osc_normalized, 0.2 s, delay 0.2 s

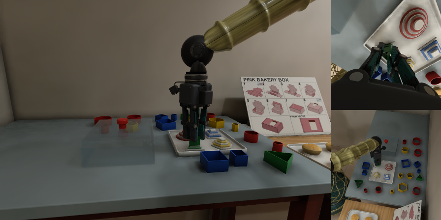R 643 -180 57, -1 -1 -100, 22 -98 1, 20. Camera 234 107 233, 88 -42 -21, -42 -91 1

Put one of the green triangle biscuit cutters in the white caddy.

[0.000, -0.002, -0.004, 0.000, 0.000, 0.000, 0.68]
